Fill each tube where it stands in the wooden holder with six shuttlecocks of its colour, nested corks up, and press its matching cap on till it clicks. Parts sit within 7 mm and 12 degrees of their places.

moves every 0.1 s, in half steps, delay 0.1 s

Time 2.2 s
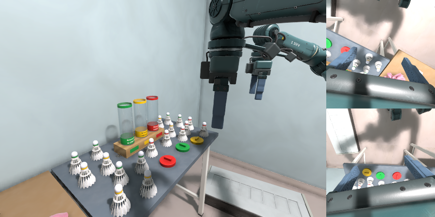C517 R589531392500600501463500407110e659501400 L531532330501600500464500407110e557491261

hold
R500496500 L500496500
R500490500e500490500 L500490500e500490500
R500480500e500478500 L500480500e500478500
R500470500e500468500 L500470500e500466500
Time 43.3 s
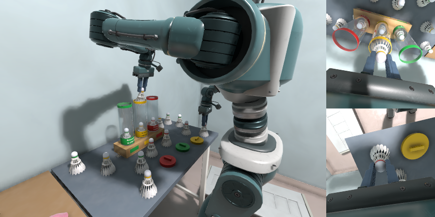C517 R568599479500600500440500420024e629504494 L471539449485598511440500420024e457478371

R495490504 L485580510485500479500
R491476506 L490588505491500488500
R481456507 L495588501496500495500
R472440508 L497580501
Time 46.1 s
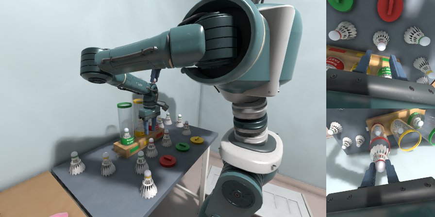C517 R485527472477596518439500421024e563490496 L484586422500600500439500421044e453503359

hold
R500500500
R500502500 L500502500
R498516499 L501520498
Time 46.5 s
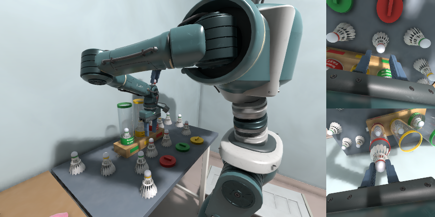C517 R486527472477596518439500421024e563490496 L484587421500600500439500421044e453503359

R499528497 L504542498
R507524492 L503548499
R512514491 L500544500500500500477
R509512494 L500532500
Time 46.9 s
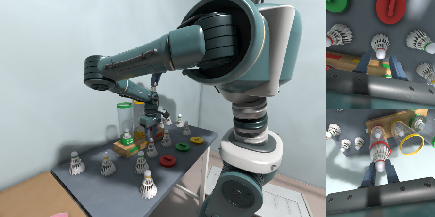C517 R486532471477596518439500421024e564492496 L485595421500600500439500421043e454508360

R503518499498500499500 L500518500
R494528506492500490500 L499508502
R484540511486500480500
R477554514481500474500
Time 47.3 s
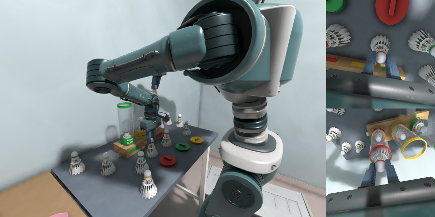C517 R486537471482597514439500421024e564494496 L485598421500600500439500421024e455510361

R477566514481500474500 L498500499
R484580511486500480500 L501492498
R491588506491500488500 L501478498
R496588502 L504458498
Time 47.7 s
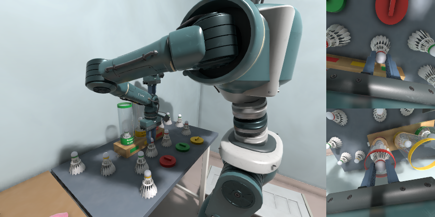C517 R482553474499600501439500421024e556500491 L485597421500600500439500421024e454510360

R500578500 L508444498
R500554500 L509432496
R500526500499500502510 L508422498
R500502500500500500507 L508418502e492448498
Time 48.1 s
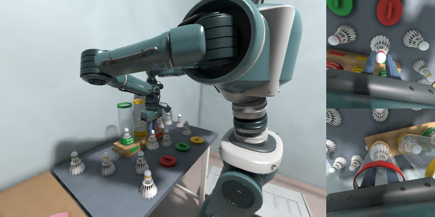C517 R482567474500600500439500421025e555507489 L486584420500600500439500421024e453504359

R500486500 L509420505
R500454500 L509420508
R500424500 L508420510
R501406503 L507420516
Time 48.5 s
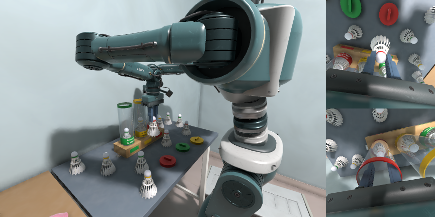C517 R482561474500600500439500421031e555506490 L488566421500600500439500421024e451493358

R505406503500500500513 L506422520
R520436517 L505424526502500501500
R541472536 L504426533505498503500
R558498554 L501428540504498505500
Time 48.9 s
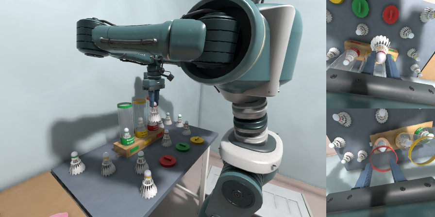C517 R485544476500600500439500421044e557497492 L489549426499600501439500421024e452485361

R567510564 L500432547505500508500
R572528567 L498438553506500509500
R572544567 L497444559508500510500
R568558562 L495452567507500511500
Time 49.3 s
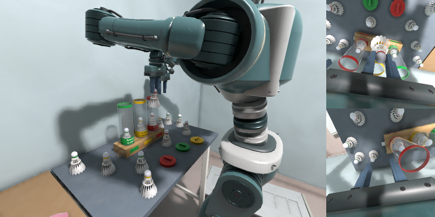C517 R500548490499600500439500421044e572498499 L489535437493600505440500420024e456477367

R565564558 L493460573509500512500
R560572555500498500500 L493470577511500513500
R557576553 L493476577511500513500
R555580552 L493484577509500512500
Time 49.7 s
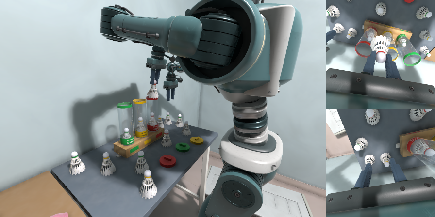C517 R514563503499600500440500420044e588503502 L488527453484598512440500420024e463472377

R553580551 L493492573510500511500
R551576547 L495498562506500509500
R547566542 L497502547504502505500
R539550535500500500500 L501512526
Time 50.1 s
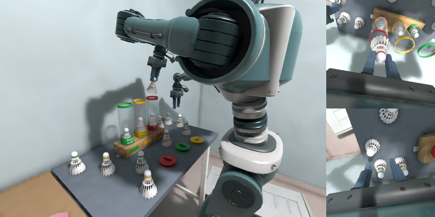C517 R526580514500600500440500420044e597508501 L487525468477596517440500420024e471472387

R530534528 L500520507502500501500
R515518514 L498514499
L498504499
hold
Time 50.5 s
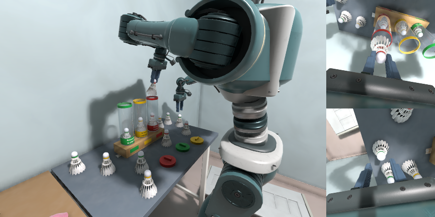C517 R532586518500600500440500420044e601510500 L487528470477596518439500420024e473473390

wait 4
R498498499
hold
hold
hold
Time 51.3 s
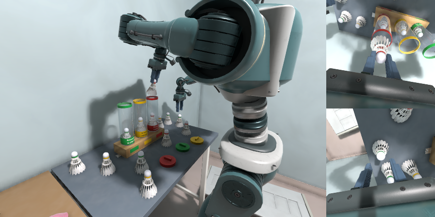C517 R531586518500600500440500420044e601510501 L487528470477596518439500421024e473473390

L500518500
L501534498
L506528494
L511514493
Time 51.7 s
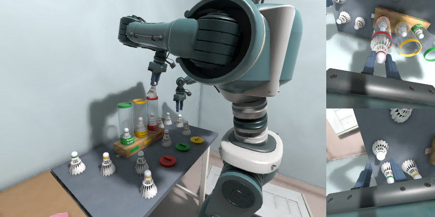C517 R531586518500600500440500420044e601510501 L487532470477596518439500421024e472475390

L509512494
R501504498 L504518498498500499500
R502526497 L492530505492500490500
R506548494498502499500 L485540510486500480500
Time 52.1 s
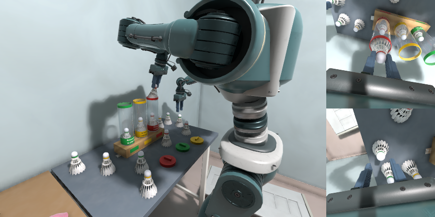C517 R531587518500600500440500420044e601510500 L488536469478596517439500421024e472477390

R505554496 L480554514481500474500
R501546498500500500477 L480568514479500473500
R500532500 L487580511485500479500
R500518500 L492588505491500488500
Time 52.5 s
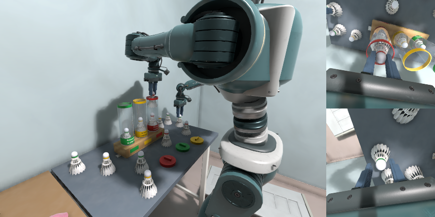C517 R532597517500600500439500420037e599514499 L484549472496600503439500420024e476487395

R498508499 L496588502
L497580501
R500502500 L497558501
R500498500 L500532500
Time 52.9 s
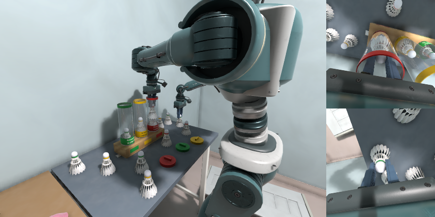C517 R532599517500600500439500421024e598515499 L483567472500600500439500420024e480498398

R500486500 L499514502
R498470499 L500506500500500500507
R497446498
R496426495 L500498500
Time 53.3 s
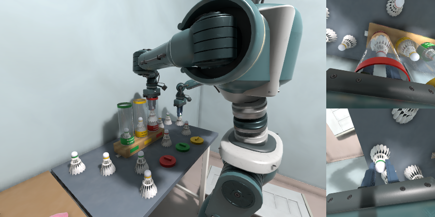C517 R532594517500600500439500420024e599514499 L483570472500600500439500420029e481501398

R492408490e513458510 L500488500
R486398485 L500474500
R481396477 L500446500
R477398472 L500420500
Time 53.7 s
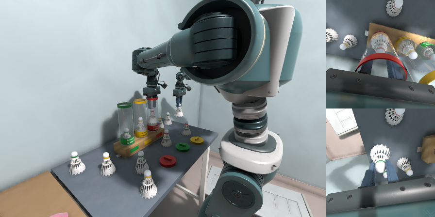C517 R529574515500600500439500421024e602506501 L483566472500600500439500420031e480499398

R471402466502500501500 L500406500
R464408459 L500408496500500500513
R458412454502500504500 L500438472
R452418448504500505500 L501474444
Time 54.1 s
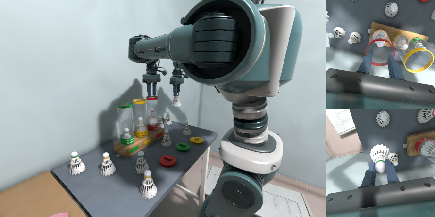C517 R522552506499600501439500420024e598500502 L483547471499600501439500421040e478489397

R448424443506500506500 L501500421
R444430438505500508500 L502512408e433490425
R442438434506500509500 L503524399e437494418
R438444432506500509500 L502532396
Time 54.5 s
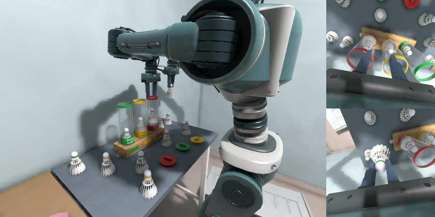C517 R510536494493600505439500421024e588495503 L484547453499600501439500421044e465485383

R435452430506500509500 L501538393
R432458426506500509500 L501542393
R432466424505500508500 L502544396
R430470423505500508500 L501546398
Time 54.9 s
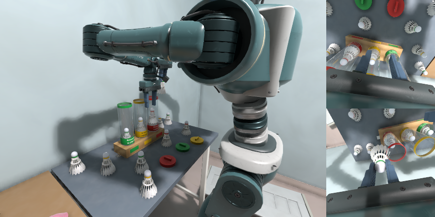C517 R496526478487599510439500421024e572490499 L484555430499600501439500421044e454487365

R428478422506500509500 L503546399
R429484420506500509500 L503548399
R429492420505500508500 L503548399498500499500
R428496419503498507500 L503548399
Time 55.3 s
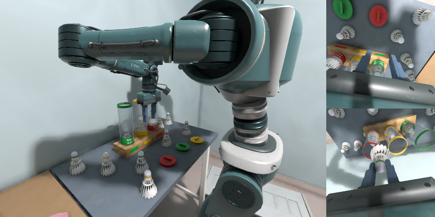C517 R480521460482597515439501421024e554486491 L484565408499600501439500421044e449491346

R428502419503498507500 L502548401
R429506420503500507500 L500550400
R433510422 L502550401e511514408
R437514427502500504500 L502548401
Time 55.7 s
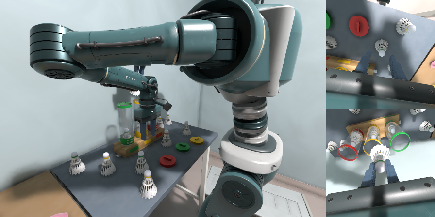C517 R464522443478596517439500421024e538484477 L485576386500600500439500420044e448496326

R446514439 L501544405
R460514455 L503540413
R479518476 L502530431
R492520493 L501520449
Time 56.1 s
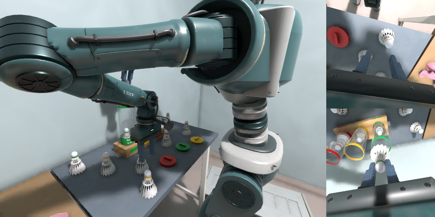C517 R454525430477596518439500421024e528484462 L485585366500600500440500420044e454499306

R499514502 L499510474
L500504493
hold
hold
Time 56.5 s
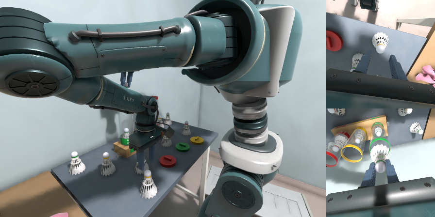C517 R453528430477596518439500421024e527485461 L485587361500600500439500420044e457499299

hold
hold
R502500501
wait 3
R501516498
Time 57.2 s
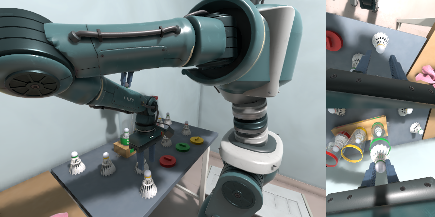C517 R453528430477596518439500421024e528485462 L485587361500600500440500420044e457499299

R503528495502500501500
R507524492
R511512490 L500502500
R509512494 L502520501
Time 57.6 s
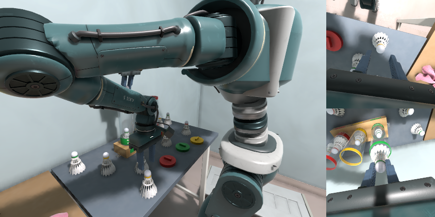C517 R454532429477595518439500421024e528487462 L485587361500600500440500420044e457499299

R503518499498500499500 L503542499
R491528506492500490500 L501548498
R484538511485500482500 L500544500500500500478e500526512
R478552513481500474500 L500532500e502522504
